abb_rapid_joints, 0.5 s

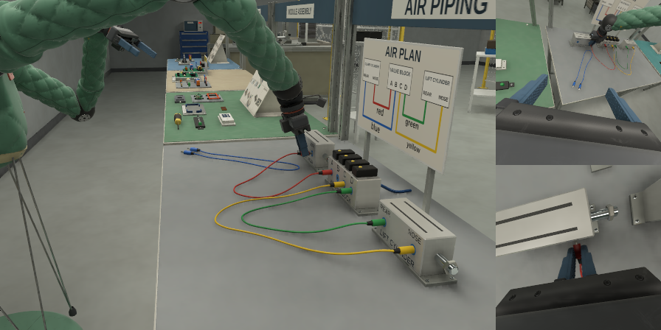R joints -61 135 34 92 -85 47 62, 882 -442 54, 26 -10 -96, -35 -93 0, 12. L joints 47 35 -27 144 -119 87 34, 577 61 320, 53 -66 -53, -72 -69 13, 110. Torso joints 656. Camera 102 -1423 434, 48 81 -32, 86 -51 0
T_ROB_R: MoveAbsJ [-60.8,135.5,33.8,92.4,-84.8,47.3,62.4], vmax, fine, tool0;
T_ROB_R: g_MoveTo 12.0;
T_ROB_L: MoveAbsJ [46.5,34.8,-27.0,143.8,-119.3,86.6,34.5], vmax, fine, tool0;
T_ROB_L: g_MoveTo 110.0;
Set_torso [655.9];

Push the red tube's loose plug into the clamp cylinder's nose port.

T_ROB_R: MoveAbsJ [-61.8,136.0,34.3,90.3,-83.6,47.3,61.2], vmax, fine, tool0;
T_ROB_R: g_MoveTo 0.2;
T_ROB_L: MoveAbsJ [46.5,34.8,-27.1,143.6,-119.3,86.6,34.3], vmax, fine, tool0;
